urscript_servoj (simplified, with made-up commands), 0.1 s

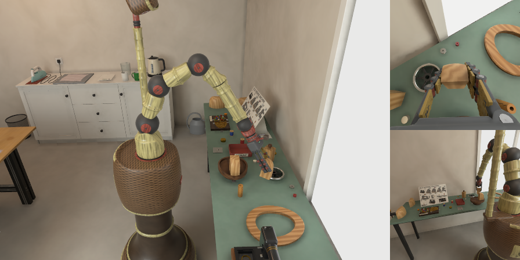R joints -8 21 31 97 -90 17 -63, 703 17 139, 52 -22 -82, -40 -92 0, 51. Torso joints 260. Base. Camera 491 -1312 1083, -13 87 -48, 99 13 -3
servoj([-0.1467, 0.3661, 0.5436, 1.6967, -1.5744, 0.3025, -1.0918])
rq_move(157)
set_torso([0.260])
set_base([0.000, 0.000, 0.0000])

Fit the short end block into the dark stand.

servoj([-0.1059, 0.2915, 0.5842, 1.7286, -1.7193, 0.1402, -1.1980])
rq_move(182)
set_base([0.000, 0.000, -0.0002])
